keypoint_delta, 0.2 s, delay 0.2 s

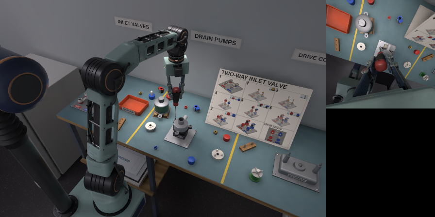R 44 626 780, 1 100 0, 99 -1 16, 31. Base. Camera 868, -1 68 74, 100 2 0

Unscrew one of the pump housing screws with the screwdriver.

R499503499539499489459500508 B500500500
